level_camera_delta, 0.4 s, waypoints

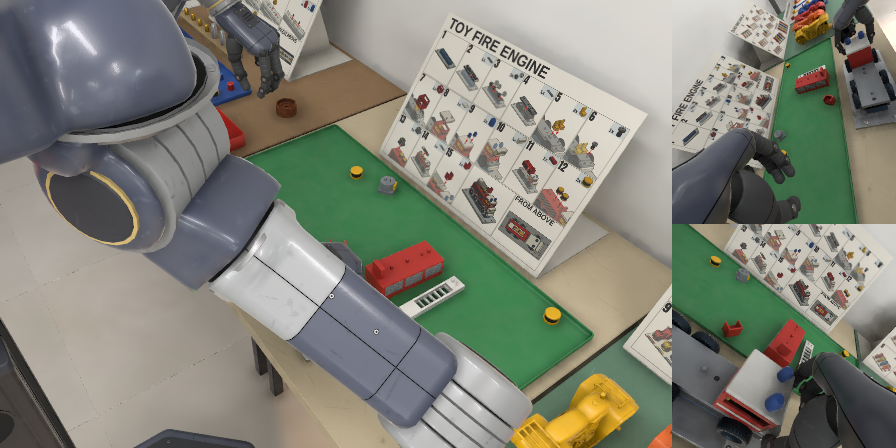R -8 674 566, -2 100 2, 82 1 58, 33, tips 16 14 125, 15 79 125, 7 45 63, -10 43 56, -22 42 51. L -138 556 952, -1 100 0, -90 -1 44, 20, tips 15 -29 124, 24 -64 125, 6 -64 125, -10 -41 66, -21 -39 60. Base. Camera 748, 1 68 73, 100 -1 0

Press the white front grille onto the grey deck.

R500501501500500500509t500494500i500506500m500500506r500499505l500499504 L500500500500500500499t500500500i500500500m500500500l499500500
